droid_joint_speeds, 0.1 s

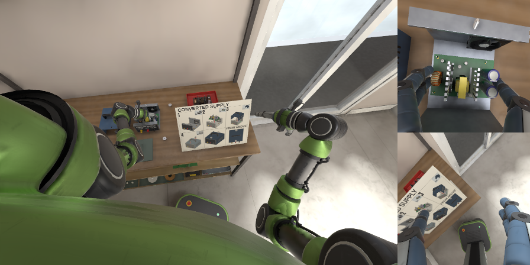R joints 4 5 131 45 -99 112, 523 -161 1239, 42 6 -91, -18 -97 -14, 126, tips 0 -75 146, 12 74 147, -12 74 147. L joints 47 21 53 49 -79 50, 525 539 910, 35 10 -93, 44 -90 7, 109, tips 0 63 145, 12 -62 146, -12 -63 146. Torso joints 838. Base. Camera 93 23 1824, 43 15 -89, 33 -94 0

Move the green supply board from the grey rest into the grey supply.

[0.00, 0.00, 0.00, 0.00, 0.00, 0.00, 0.00, 0.000, 0.000, 0.000, 0.000, 0.000, 0.000, 0.000, 0.000, 0.000, 0.00, -0.02, 0.06, -0.01, -0.03, 0.03, 0.11, 0.000, 0.029, -0.003, 0.000, -0.025, -0.002, 0.000, -0.016, -0.002, 0.000, 0.000, 0.000, 0.00]
